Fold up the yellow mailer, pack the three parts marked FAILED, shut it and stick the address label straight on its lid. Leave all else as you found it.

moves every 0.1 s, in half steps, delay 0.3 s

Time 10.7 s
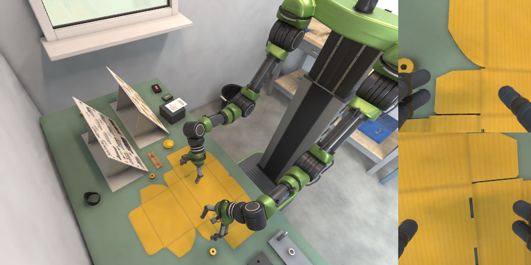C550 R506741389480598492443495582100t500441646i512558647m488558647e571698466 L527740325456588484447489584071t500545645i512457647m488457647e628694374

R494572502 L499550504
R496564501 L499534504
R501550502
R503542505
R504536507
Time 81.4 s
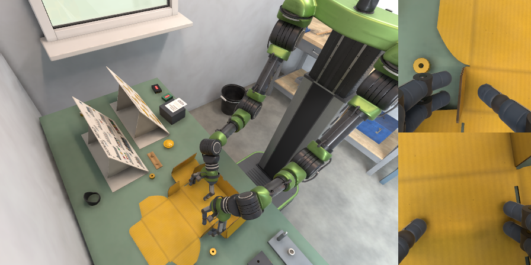C550 R517753371464591477437495577080t500451645i512548647m488548647e580701465 L525737323469591473435501576026t500522646i512479647m488478646e624692375

Rt500498501 Lt500495500i500505500m500504500
Lt500495500i500505500m500504500
Rm500496501 Lt500495500i500505500m500504500
Lt500495500i500505500m500504500
Lt500495500i500505500m500504500
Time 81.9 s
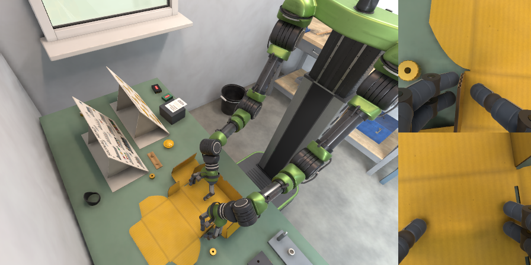C550 R517753371464591477437495577080t500451645i512548647m488548647e580701465 L524746322468591473435500576011t500514646i512486647m488484646e622690374

Lt500496500i500503500m500504501
Lt500500499i500500499m500504500
Li500500499m500505500
Lt500497499i500503499m500501499
Lt500492497i500506498m500503498
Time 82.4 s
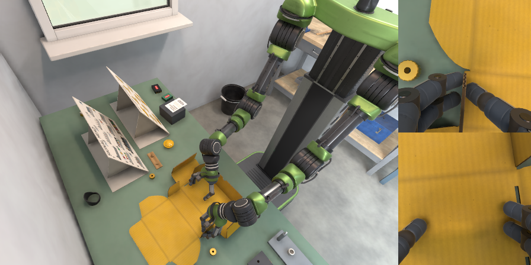C550 R517753371465591477436495577080t500451646i512548647m488548646e580701465 L524746322468591473435500576001t500508646i512491647m488490647e622690374

Lt500489496i500508497m500505497
Lt500489495i500509496m500507497
hold
L505496503499500502500t500487494i500512495m500510496
L516486512495500505500t500486494i500513495
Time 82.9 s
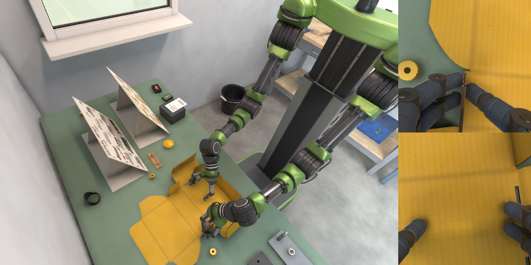C550 R517753371465591477436495577080t500451646i512548647m488548646e580701465 L524746322468591473435500576000t500507645i512491647m488491646e622690374

L527476522492500508500
Rm500496502 L537472529490500511500
L543476536490500511500
L546482540491500513500
L546488541491500513500
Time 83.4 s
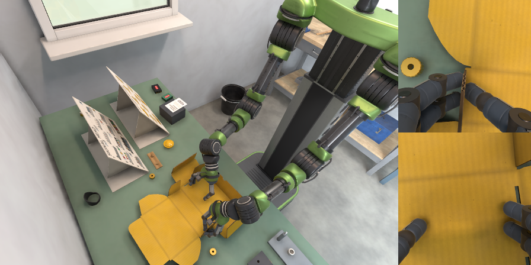C550 R517753371465591477436495577080t500451646i512548647m488548646e580701465 L526744323465589470435500576000t500507646i512492647m488492646e625693376

L549498543490500511500
L549506543490500511500
L549516543490500511500
L546524541490500511500
L544532540490500511500
